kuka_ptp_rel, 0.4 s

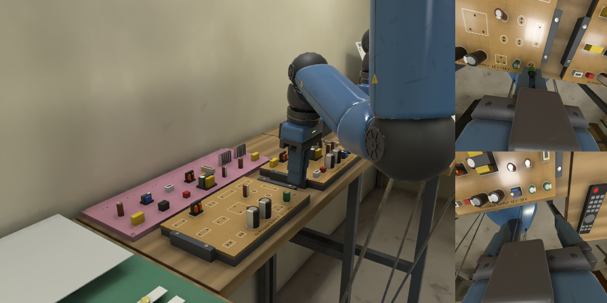R joints 13 -32 137 0 -105 -13, 230 -250 94, 0 0 -100, 0 -100 0, 94. L joints -42 -17 121 -3 -100 41, 281 53 57, 9 0 -100, 0 -100 0, 14. Torso joints 744. Camera -67 723 382, 59 -74 -34, -79 -61 -4

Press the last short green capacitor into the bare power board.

R: PTP_REL {A1 -0.16, A2 -0.24, A3 0.19, A4 -0.03, A5 0.12, A6 0.16}
L: PTP_REL {A1 -0.25, A2 -0.70, A3 -3.55, A4 0.00, A5 4.31, A6 0.48}
L: GRIP(4.7)
